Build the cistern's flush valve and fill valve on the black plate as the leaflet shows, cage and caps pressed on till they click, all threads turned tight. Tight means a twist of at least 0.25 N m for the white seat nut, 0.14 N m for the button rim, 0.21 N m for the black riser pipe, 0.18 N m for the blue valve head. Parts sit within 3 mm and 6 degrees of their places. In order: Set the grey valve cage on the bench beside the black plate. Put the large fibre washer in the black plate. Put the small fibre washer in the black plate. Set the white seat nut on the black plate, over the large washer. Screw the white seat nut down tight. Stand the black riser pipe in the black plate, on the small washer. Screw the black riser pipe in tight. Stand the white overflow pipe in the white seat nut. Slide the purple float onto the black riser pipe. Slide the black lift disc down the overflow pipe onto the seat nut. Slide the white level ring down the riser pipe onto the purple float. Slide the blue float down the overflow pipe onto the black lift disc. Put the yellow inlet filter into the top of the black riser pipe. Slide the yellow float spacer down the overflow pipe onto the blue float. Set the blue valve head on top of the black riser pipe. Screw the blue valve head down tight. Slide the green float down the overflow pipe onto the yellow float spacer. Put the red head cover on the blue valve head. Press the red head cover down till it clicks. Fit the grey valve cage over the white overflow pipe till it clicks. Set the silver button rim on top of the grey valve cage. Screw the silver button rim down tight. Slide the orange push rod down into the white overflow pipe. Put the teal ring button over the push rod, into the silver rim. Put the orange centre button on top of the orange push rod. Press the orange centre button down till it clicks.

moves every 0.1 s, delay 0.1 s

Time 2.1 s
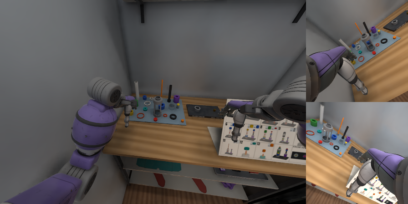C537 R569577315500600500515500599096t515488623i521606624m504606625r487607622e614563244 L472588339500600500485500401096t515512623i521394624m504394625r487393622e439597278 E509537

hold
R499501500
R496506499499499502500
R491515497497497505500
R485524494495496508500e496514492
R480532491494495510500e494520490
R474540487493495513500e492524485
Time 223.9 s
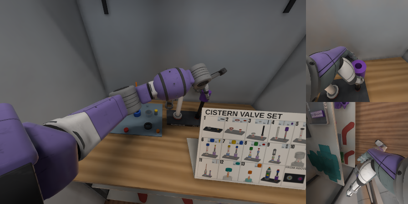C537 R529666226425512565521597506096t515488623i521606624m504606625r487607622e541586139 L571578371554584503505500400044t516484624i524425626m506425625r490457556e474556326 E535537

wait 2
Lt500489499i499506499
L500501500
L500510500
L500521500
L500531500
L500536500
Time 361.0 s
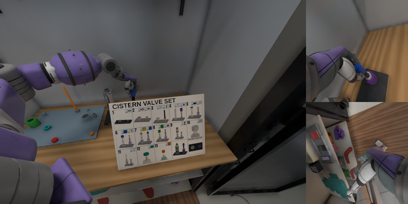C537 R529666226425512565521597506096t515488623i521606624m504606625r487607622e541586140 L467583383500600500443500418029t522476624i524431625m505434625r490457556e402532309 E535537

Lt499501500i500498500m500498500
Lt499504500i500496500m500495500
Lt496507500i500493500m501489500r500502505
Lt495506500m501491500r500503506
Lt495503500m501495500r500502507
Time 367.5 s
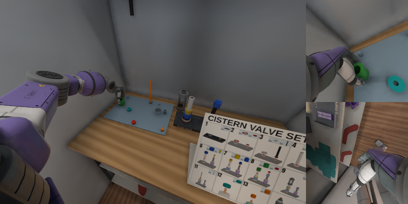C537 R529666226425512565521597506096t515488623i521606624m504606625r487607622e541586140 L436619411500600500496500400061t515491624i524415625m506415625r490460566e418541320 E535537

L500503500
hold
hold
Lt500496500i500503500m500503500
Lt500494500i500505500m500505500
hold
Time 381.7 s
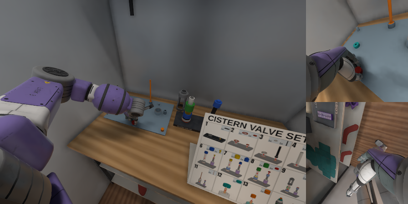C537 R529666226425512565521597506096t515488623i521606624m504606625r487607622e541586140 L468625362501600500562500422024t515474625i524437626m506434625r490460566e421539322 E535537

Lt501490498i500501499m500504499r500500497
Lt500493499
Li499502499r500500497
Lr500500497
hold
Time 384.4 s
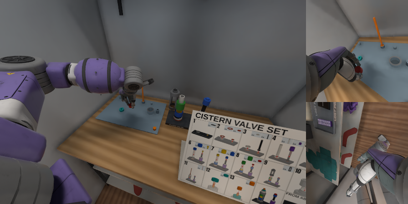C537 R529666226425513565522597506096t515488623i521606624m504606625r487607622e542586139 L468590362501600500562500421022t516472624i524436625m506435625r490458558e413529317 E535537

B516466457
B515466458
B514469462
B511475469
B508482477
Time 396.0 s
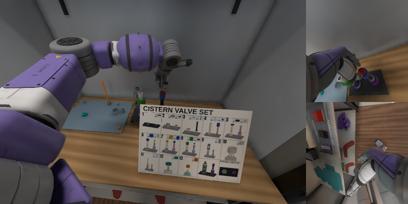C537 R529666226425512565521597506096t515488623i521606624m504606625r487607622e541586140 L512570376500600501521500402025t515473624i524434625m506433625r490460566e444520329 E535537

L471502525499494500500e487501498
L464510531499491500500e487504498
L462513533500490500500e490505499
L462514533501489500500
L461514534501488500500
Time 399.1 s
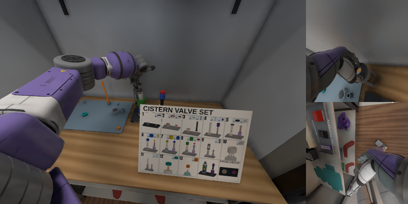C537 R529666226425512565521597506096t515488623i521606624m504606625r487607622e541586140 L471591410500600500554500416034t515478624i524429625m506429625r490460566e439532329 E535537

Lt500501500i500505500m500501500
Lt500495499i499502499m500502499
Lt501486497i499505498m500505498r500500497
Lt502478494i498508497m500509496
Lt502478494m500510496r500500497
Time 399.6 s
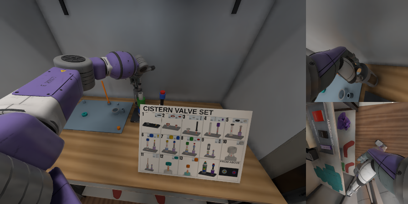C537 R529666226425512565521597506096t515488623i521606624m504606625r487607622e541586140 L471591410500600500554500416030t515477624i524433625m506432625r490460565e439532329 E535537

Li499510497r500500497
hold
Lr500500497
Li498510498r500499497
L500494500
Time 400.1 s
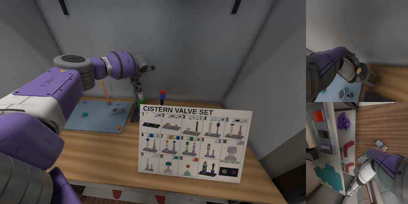C537 R529666226425512565521597506096t515488623i521606624m504606625r487607622e541586140 L471591410500600500554500416028t515475624i525433625m507432625r490460561e439532329 E535537

L500483500r500499497
L500470500
L500459500e500482499
L500453499500501500500r500499499e499479498
L501449499500504500500e498479497
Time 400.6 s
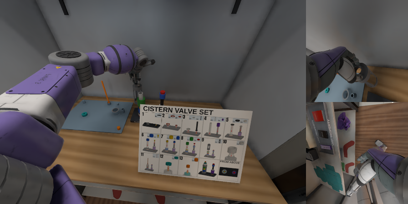C537 R529666226425512565521597506096t515488623i521606624m504606625r487607622e541586140 L471580410500600500554500416028t515475624i524433625m507432625r490458557e438527329 E535537

L501450496500508500500e494481497
L502447492500510500500
L504451484499511501500
L508453475500511500500
L510462467500511500500
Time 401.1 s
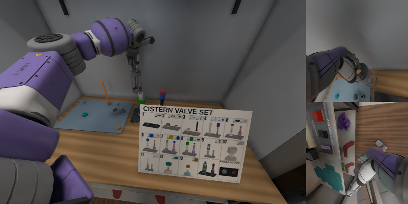C537 R529667226425512565521597506096t515488623i521606624m504606625r487607622e541586140 L472554407500600500542500409028t515475624i524433625m507432625r490457556e435517326 E535537

L512470461500511500500
L512479458499510500500e480494490
L512487460499508500500e484496492
L511493465499505500500e489497494
L509497472499503500500
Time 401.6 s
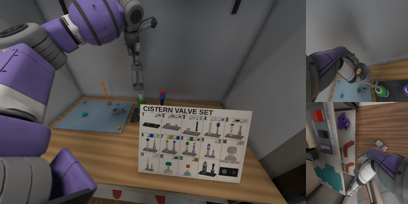C537 R529667226425512565521597506096t515488623i521606624m504606625r487607622e541586140 L478539388500600501525501403028t515475624i524433625m507432625r490457556e424514321 E535537

L505499482
L503499492
hold
hold
hold
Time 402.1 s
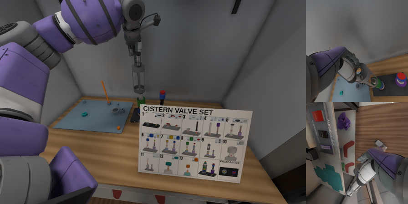C537 R529666226425512565521597506096t515488623i521606624m504606625r487607622e541586140 L480538379500600500522500402028t515475624i524433625m507432625r490457556e422513320 E535537

hold
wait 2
L500501500501500498500
L500501499501500497500
L499500499501500498500
hold
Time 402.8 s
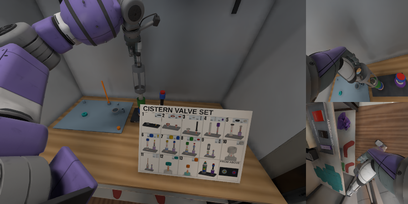C537 R529666226425512565521597506096t515488623i521606624m504606625r487607622e541586140 L480538379502600501522500403028t515475624i524433625m507432625r490457556e421514320 E535537

hold
hold
hold
L500507500500500499500
L500514500
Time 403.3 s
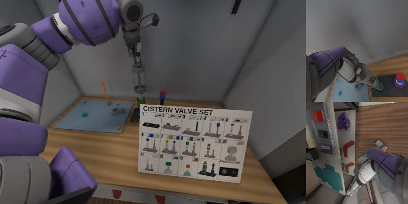C537 R529666226425512565521597506096t515488623i521606624m504606625r487607622e541586140 L480538379503600502522501402028t515475624i524433625m507432625r490457556e421514320 E535537

L500521500
L500523500
L500523500
L500517500
L500509500
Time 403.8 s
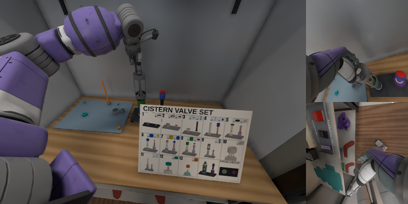C537 R529666226425512565521597506096t515488623i521606624m504606625r487607622e541586140 L480549379503600501522501402028t515475624i524433625m507432625r490457556e419518320 E535537

hold
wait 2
L500501500
L500502500
L500504500
L499504500
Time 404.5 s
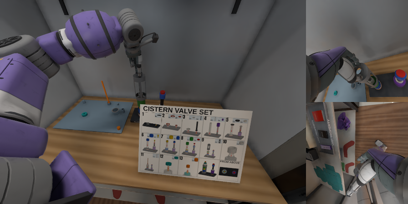C537 R529666226425512565521597506096t515488623i521606624m504606625r487607622e541586140 L480551379504600501522501402028t515475624i524433625m507432625r490457556e418519320 E535537

L500504500
L500505500
L500506500
L500506500t501480495m499509498r500499499
L500506500
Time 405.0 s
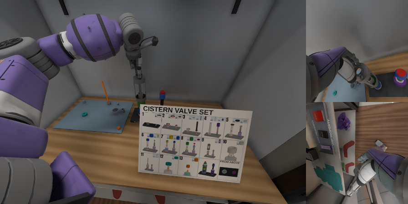C537 R529666226425512565521597506096t515488623i521606624m504606625r487607622e541586140 L480554379504600501522501403028t515475624i524433625m507432625r490457556e418520319 E535537

L500506500
L500505500
L500505500
L500506500
L500506500e499499499
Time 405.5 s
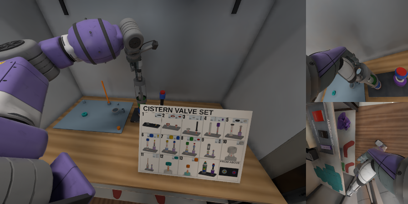C537 R529666226425512565521597506096t515488623i521606624m504606625r487607622e541586140 L480557379504600501522501402028t515475624i524433625m506432626r490457555e417521319 E535537

L500506500e499498499
L500505500
L500506500
L500506500
L500506500
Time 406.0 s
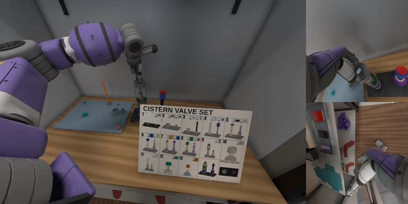C537 R529666226425512565521597506096t515488623i521606624m504606625r487607622e541586140 L480560379504600501522501402028t515475624i524433625m506432626r490457555e417521319 E535537

L500506500
L500506500
L500506500
L500506500
L500506500
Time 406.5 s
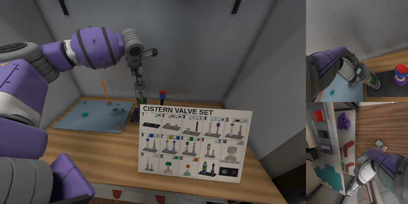C537 R529666226425512565521597506096t515488623i521606624m504606625r487607622e541586140 L480563379504600501522501402028t515475624i524433625m506432626r490457555e417523319 E535537

L500506500
L500506500
L500505500
L500505500
L500506500
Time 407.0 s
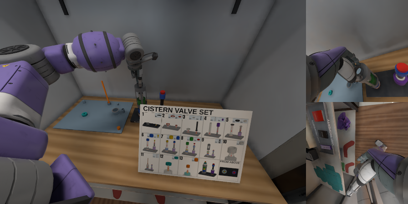C537 R529666226425512565521597506096t515488623i521606624m504606625r487607622e541586140 L480566379504600502522501402028t515475624i524433625m506432626r490457555e416524319 E535537

L500507500
L500506500
L500505500
L500506500t500480494m500510496
L500506500
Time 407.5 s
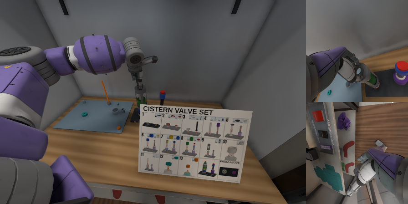C537 R529666226425512565521597506096t515488623i521606624m504606625r487607622e541586140 L480569379504600501522501403028t515475624i524433625m506432626r490457555e416525319 E535537

L500506500
L500506500
L500500500
hold
hold
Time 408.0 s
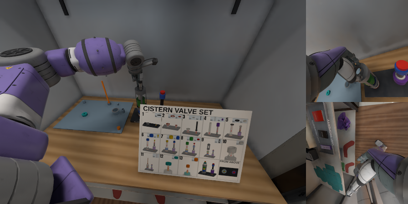C537 R529667226425512565521598506096t515488623i521606624m504606625r487607622e541586140 L480571379504600501522501402028t514475624i524433625m506432625r490457555e416525320 E535537

hold
hold
hold
L500499500500502500500
L499500499500509500500
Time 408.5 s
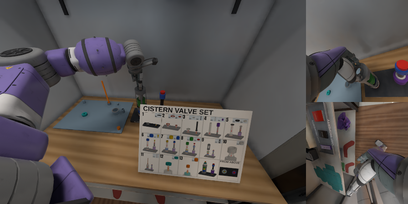C537 R529666226425512565521597506096t515488623i521606624m504606625r487607622e541586140 L480571379504600501522501402028t514475624i524433625m506432625r490457555e416525319 E535537

L499501499500515500500
L499502499501518500500
L500502500501519500500
L500502500500520500500
L500502500500519500500t502480495i499511497
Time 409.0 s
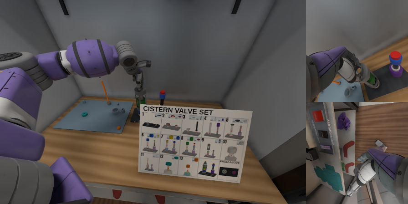C537 R529666226425512565521597506096t515488623i521606624m504606625r487607622e541586140 L480571379503600501493501400028t514475624i524433625m506432625r490457555e411527316 E535537

L500502500500519500500
L500502500500519500500
L500502500500520500500
L499502500500518500500
L499501500500511500500
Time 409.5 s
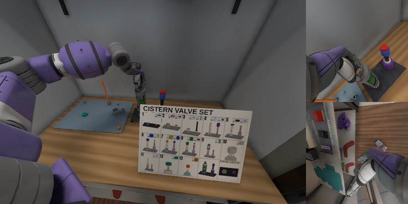C537 R529666226425512565521597506096t515488623i521606624m504606625r487607622e541586140 L480573379503600500460501408028t514475624i525433625m506432625r490457555e407529314 E535537

hold
hold
Lt503480494
L500501500
L500503500
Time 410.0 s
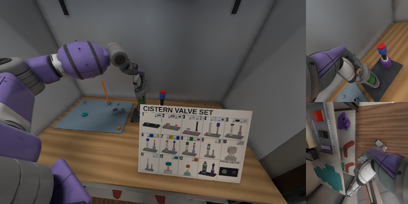C537 R529666226425512565521597506096t515488623i521606624m504606625r487607622e541586140 L480573379503600500454501411028t514475624i525433625m506432625r490457555e407530313 E535537

L500504500499500499500
L501504501
L500504501
L500505500
L500506500
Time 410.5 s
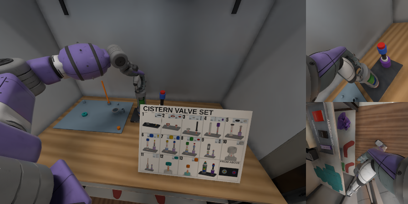C537 R529666226425512565521597506096t515488623i521606624m504606625r487607622e541586140 L480575379504600499454501411028t515475624i525433625m506432625r490457555e407530313 E535537

hold
hold
hold
L500501499500502500500
L500503499500509501500
L500505499501515501500
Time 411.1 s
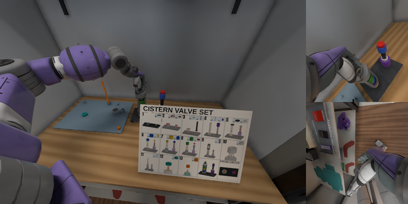C537 R529666226425512565521597506096t515488623i521606624m504606625r487607622e541586140 L480576379504600499453501412028t515475624i525433625m506432625r490457555e407530313 E535537

L500505500501517500500
L500506500500517500500
L500506500500517500500
L500505500500517500500
L500505500500517500500
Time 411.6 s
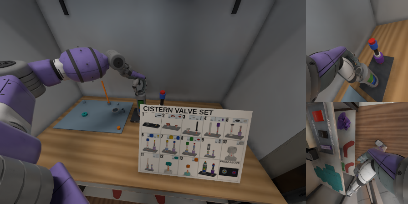C537 R529666226425512565521597506096t515488623i521606624m504606625r487607622e541586140 L480579379503600498430501429028t515475624i525433625m506432625r490457555e406531313 E535537

L500506500500518500500
L500506500500518500500
L500506500500517500500
L500505500500517500500
L500504500500518500500
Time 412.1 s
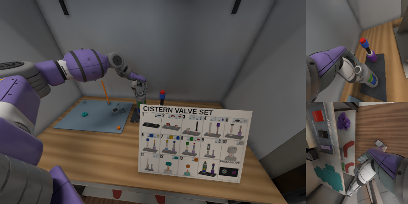C537 R529666226425512565521597506096t515488623i521606624m504606625r487607622e541586140 L480582379502600498411501454028t516475624i525433625m506432625r490457555e409532315 E535537

L500503500501518500500
L500505500500518500500
L500506500500517500500
L500506500500517500500
L500506500500518501500i497511496m500509497
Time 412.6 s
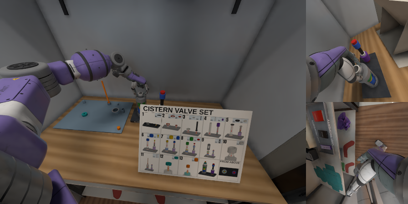C537 R529666226425512565521597506096t515488623i521606624m504606625r487607622e541586140 L480585379502600497401501484028t516475624i525433625m506432625r490457555e414534319 E535537

L500505500500515501500
L500504500500509500500
hold
hold
hold
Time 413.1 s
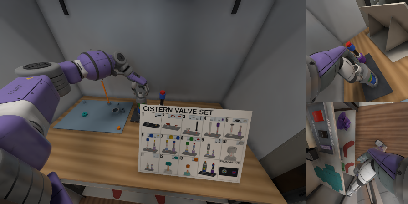C537 R529666226425512565521597506096t515488623i521606624m504606625r487607622e541586140 L480586379501600497400501504028t516475624i523433625m506433625r490457555e419535322 E535537

L500507500
L500510500
L499512500
L499515500
L500516500i499510498m500509497
L499517500
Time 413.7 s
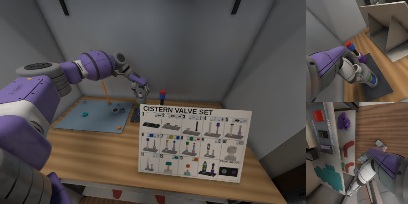C537 R529667226425512565521597506096t515488623i521606624m504606625r487607622e541586140 L480586379501600498400501504028t516476624i523433625m506433625r490457555e419535322 E535537

L499517500
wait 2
L500505501t500487497i499506498m500505498
L499507500499501500500t500498500i500501500m500501500
L499506500500501500500t500501500i500499500m500499500
L499504499500501500500t500501500i500498500m500498500
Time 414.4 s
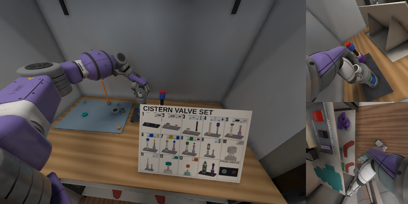C537 R529666226425512565521598506096t515488623i521606624m504606625r487607622e541586140 L480586379501600497400501505028t517477624i523433625m505433624r490457555e420535322 E535537

Lt500502500i500498500m500497500
Lt500503500i500497500m500497500
Lt499507500i500491500m500491500r500501503
Lt499509501i500489500m501490501r500503506
Lt498510501i500489500m501490501r500502507
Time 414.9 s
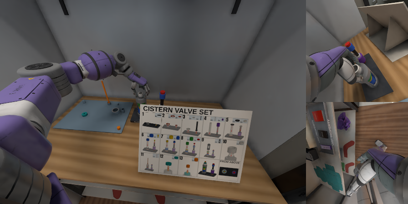C537 R529666226425512565521597506096t515488623i521606624m504606625r487607622e541586140 L481586379501600497400501506034t516478623i523430625m505429624r490457556e420535322 E535537

L499501500t498510501m501493501r500502507
L498491501t498516501i500494501m501488501
L497478502500499500500t498516500i500497500m500495500r500501503
L496464505500493500500t500504500m500499500
L492460510500485501500t501496500r500500501
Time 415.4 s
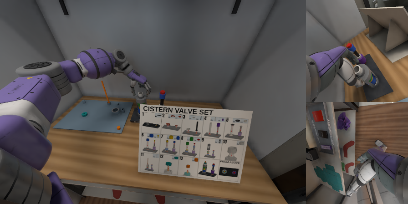C537 R529666226425512565521597506096t515488623i521606624m504606625r487607622e541586139 L480582379501600497400501506064t514494624i523417626m507414626r490460565e420534322 E535537

L486470519500477501500t501493500
L480486527500472500500
L478501530501470500500e491497495
L479510529501469500500e492498496
L481517526501469500500
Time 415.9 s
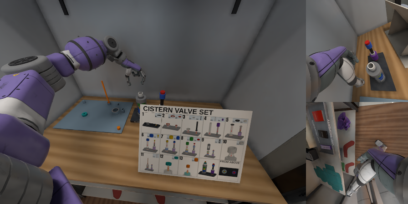C537 R529666226425512565521597506096t515488623i521606624m504606625r487607622e541586139 L471571391501600498408500461058t515490624i523417625m506416625r490460566e416530319 E535537

L481520524501469500500
L482521521501470501500
L481522518500469501500
L480523514500469501500
L479523511501469500500
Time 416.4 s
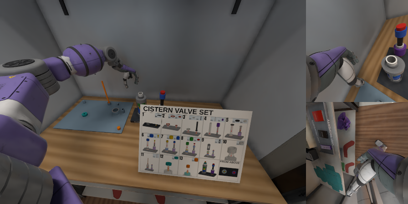C537 R529667226425512565521597506096t515488623i521606624m504606625r487607622e541586140 L463580401501600499438500422058t515490624i523417625m506416625r490460566e413532318 E535537

L479523506501470500500
L478524502500470500500
L479524497500470501500
L478525492500469501500
L479524488500469500500
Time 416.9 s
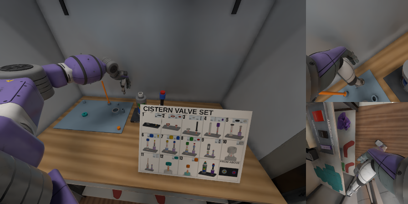C537 R529667226425512565521597506096t515488623i521606624m504606625r487607622e541586140 L451592404501600500488500401058t515490624i523417625m506416625r490460566e410534316 E535537

L478524484500469500500e495501497
L479523481500469500500
L479522479500469500500
L478524477499470500500
L478525477499472500500
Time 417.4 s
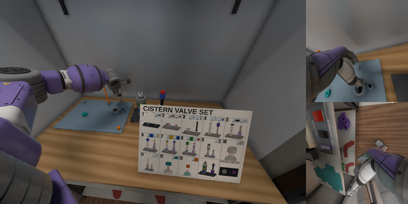C537 R529666226425512565521597506096t515488623i521606624m504606625r487607622e541586140 L440604395501600500542500409058t515490624i523417625m506416625r490460566e407535313 E535537

L481522479499480500500
L486516484500488501500
L492509491
hold
L500500500499500500500
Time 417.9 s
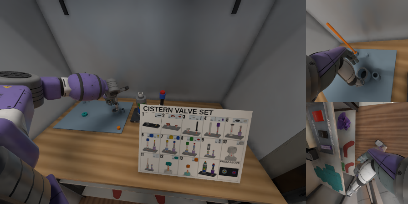C537 R529666226425512565521597506096t515488623i521606624m504606625r487607622e541586140 L432613386500600500568500426058t515490624i523417625m506416625r490460566e405537312 E535537

hold
hold
L500500500
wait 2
L500507499
L501514499501500500500
